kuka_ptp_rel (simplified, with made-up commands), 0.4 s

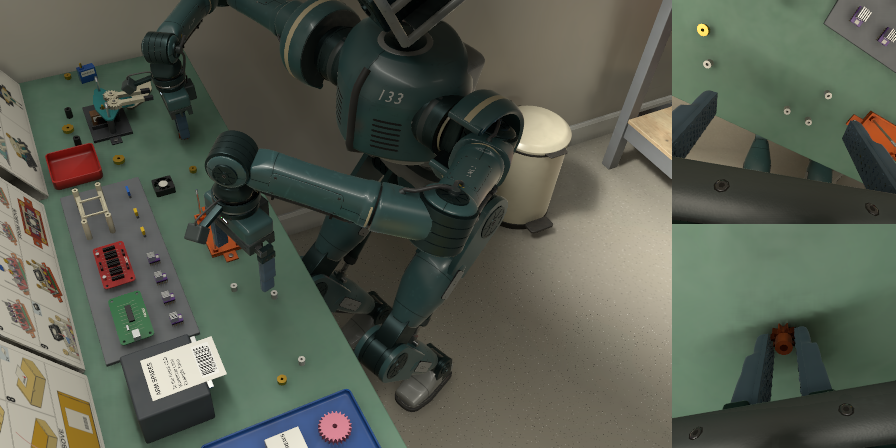R joints -14 91 17 125 -84 94 53, 313 -374 842, -6 3 -100, -30 -95 -1, 20. L joints 109 28 -89 79 -75 103 -127, 508 134 991, 0 0 -100, 0 -100 0, 110. Torso joints 257. Base. Camera 899 772 1839, -47 -51 -72, -75 66 2

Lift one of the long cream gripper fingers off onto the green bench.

R: PTP_REL {A1 1.25, A2 0.26, A3 0.90, A4 -0.24, A5 1.42, A6 1.61, A7 0.00}
R: GRIP(27.7)
